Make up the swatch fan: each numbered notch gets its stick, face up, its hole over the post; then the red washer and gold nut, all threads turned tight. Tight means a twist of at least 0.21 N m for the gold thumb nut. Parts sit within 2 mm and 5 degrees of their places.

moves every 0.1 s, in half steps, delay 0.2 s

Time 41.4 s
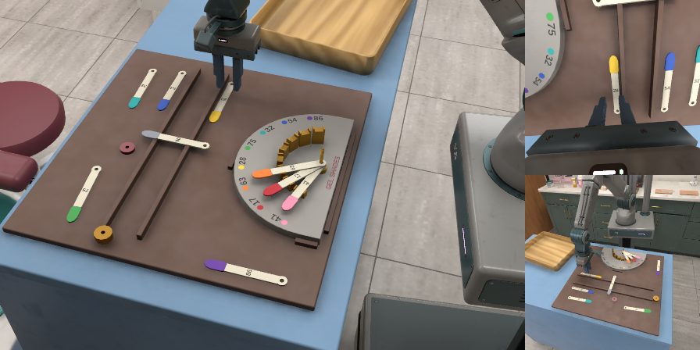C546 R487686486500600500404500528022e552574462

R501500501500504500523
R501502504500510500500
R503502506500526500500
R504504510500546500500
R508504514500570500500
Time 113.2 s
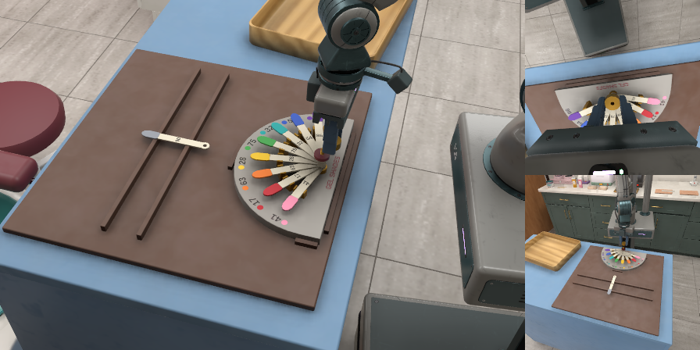C546 R531675434500600500467500406025e586548441

R489502502
R487502504
R487502504
R491502502
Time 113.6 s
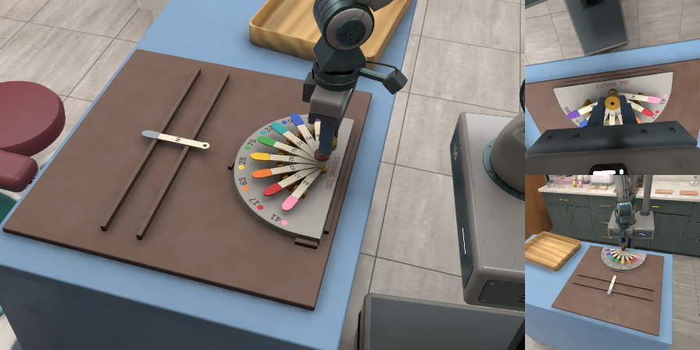C546 R529675434500600500467500406025e584549442

R496500501
R499502501
R499504501
R500506500
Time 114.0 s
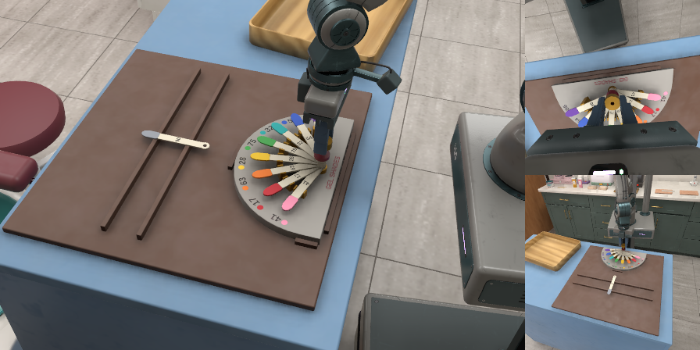C546 R528676434500600500467500406025e583550443

R500506500
R501508499
R500508500
R500508500
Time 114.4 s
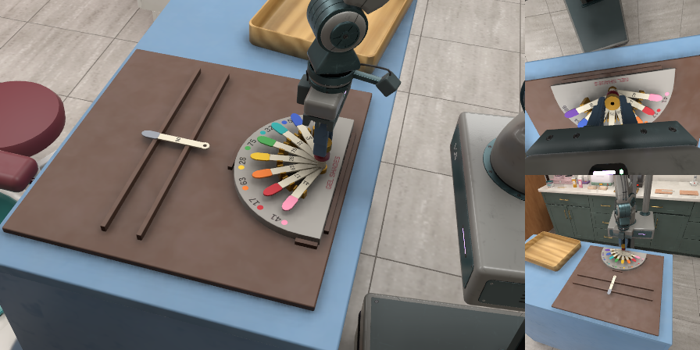C546 R528677435500600500467500406025e582550443

hold
R500500500
hold
hold
hold
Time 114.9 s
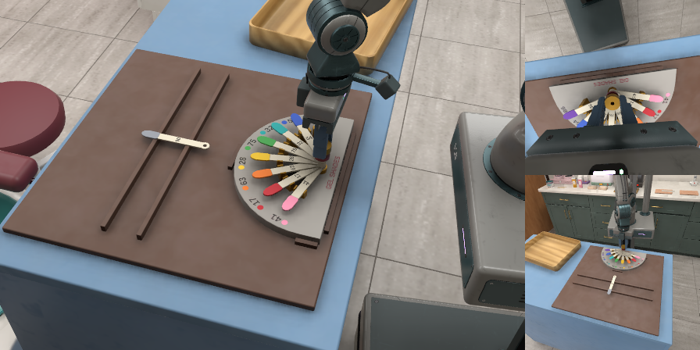C546 R528678434500600500467500406025e581550444

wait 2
R500500500499544499500
R500500500499590499500
R500500500500614500500
R500500500500616500500
R500500500501614499500
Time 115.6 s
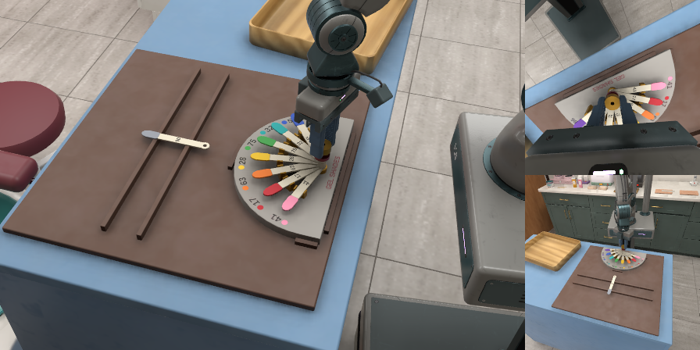C546 R528678435500600500432500426025e581550442

R500500500501614499500
R500500500501614499500
R500500500501616499500
R500500500501616499500
